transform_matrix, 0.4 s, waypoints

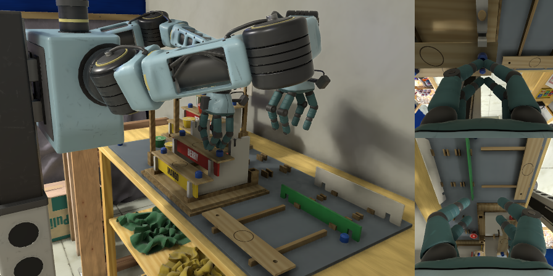R 463 -272 240, 0 0 -100, -100 1 0, 46, tips 19 -31 131, 19 31 131, -19 31 131, -19 -31 131. L 348 -126 165, -9 -4 -100, -2 -100 4, 0, tips 18 6 132, 19 -8 132, -19 -6 131, -19 7 131. Base. Camera -164 -862 477, 53 79 -31, 84 -55 3
right matrix: -0.008 -1.000 0.004 0.463 -1.000 0.008 -0.001 -0.272 0.001 -0.004 -1.000 0.240; gripper: 0.046; thumb: 0.019 -0.031 0.131; index: 0.019 0.031 0.131; middle: -0.019 0.031 0.131; ring: -0.019 -0.031 0.131
left matrix: 0.996 -0.016 -0.086 0.348 -0.019 -0.999 -0.036 -0.126 -0.085 0.037 -0.996 0.165; gripper: 0.000; thumb: 0.018 0.006 0.132; index: 0.019 -0.008 0.132; middle: -0.019 -0.006 0.131; ring: -0.019 0.007 0.131
base: 0.000 0.000 0.000

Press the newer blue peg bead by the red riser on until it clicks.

right matrix: -0.008 -1.000 0.004 0.463 -1.000 0.008 -0.002 -0.272 0.002 -0.004 -1.000 0.240
left matrix: 0.996 -0.016 -0.086 0.347 -0.019 -0.999 -0.036 -0.126 -0.085 0.037 -0.996 0.154; thumb: 0.018 0.001 0.130; index: 0.019 -0.001 0.129; middle: -0.019 -0.001 0.129; ring: -0.019 0.002 0.129
